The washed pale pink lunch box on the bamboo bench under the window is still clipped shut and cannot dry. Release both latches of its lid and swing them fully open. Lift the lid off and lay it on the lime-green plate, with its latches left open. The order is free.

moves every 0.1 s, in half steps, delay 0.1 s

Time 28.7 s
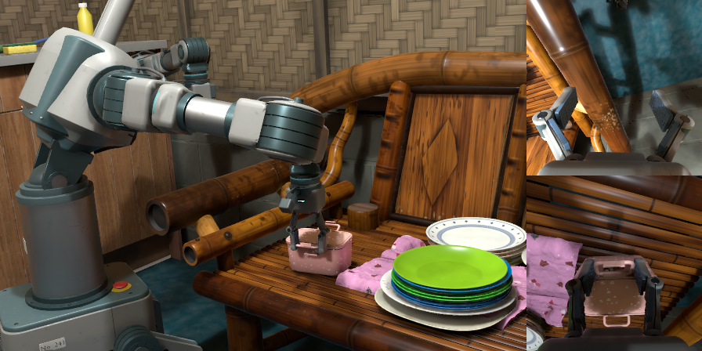C515 R513627571500600501411500545053e504549493 L450577661500600500453500588096e404538724

hold
R498498499
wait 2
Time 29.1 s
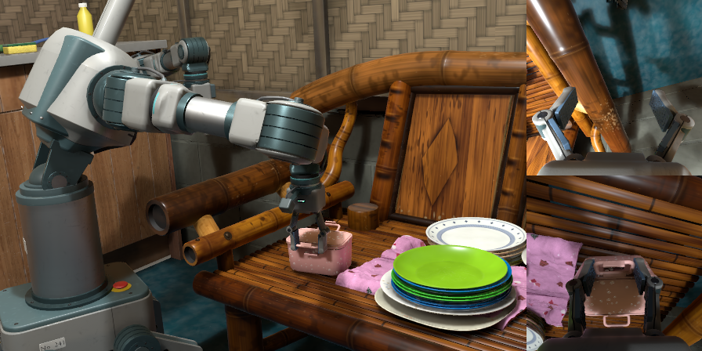C515 R513627571500600501411500545052e504549494 L450577661500600500453500588096e404538724

hold
R497488501
R497478501
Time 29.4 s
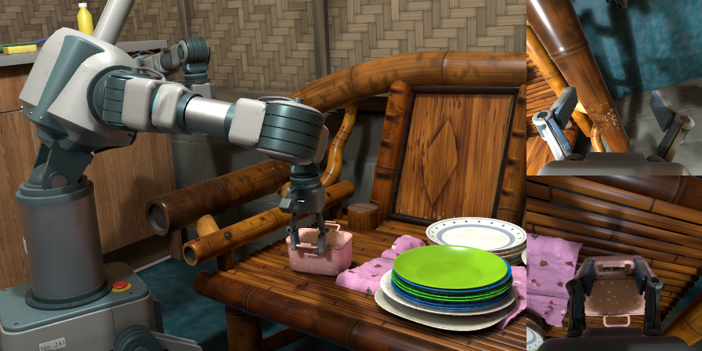C515 R513627571500600501411500545052e504549493 L450577661500600500453500588096e404538724

R500466500
R500458500
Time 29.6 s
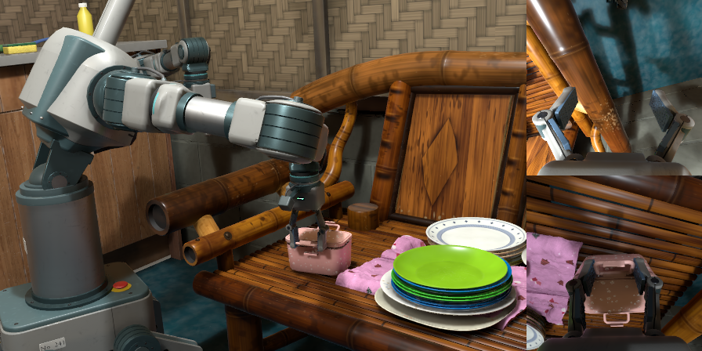C515 R513626571500600501411500545052e504548493 L450577661500600500453500588096e404538724

R499458502
R497466501
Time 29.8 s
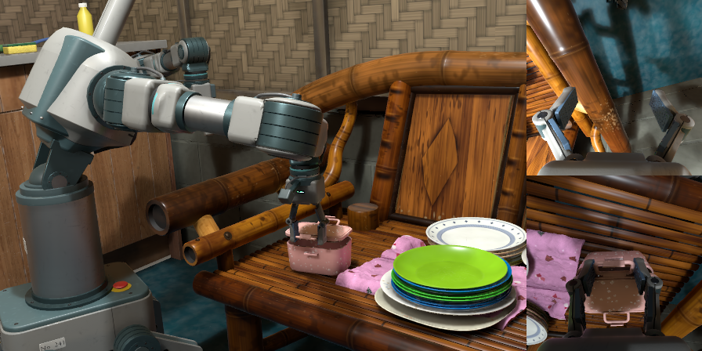C515 R513621571500600501411500545052e503547492 L450577661500600500453500588096e404538724

R498480499
hold
